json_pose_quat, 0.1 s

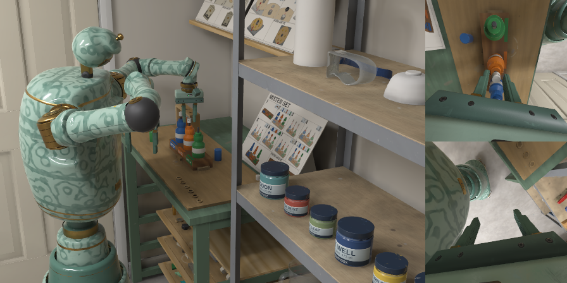R 267 -71 234, 1 -2 -100, 100 2 1, 74. L 324 424 180, -1 -1 -100, -95 -31 1, 30. Base. Camera 742 -1673 873, -14 93 -35, 99 15 0
{"right": {"position": [0.267, -0.071, 0.234], "rotation": [0.012, 0.698, 0.716, -0.004], "gripper": 0.074}, "left": {"position": [0.324, 0.424, 0.180], "rotation": [0.007, 0.809, -0.588, 0.001], "gripper": 0.030}, "base": [0.000, 0.000, 0.000]}

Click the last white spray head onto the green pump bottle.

{"right": {"position": [0.267, -0.070, 0.234]}, "left": {"position": [0.325, 0.424, 0.192]}}
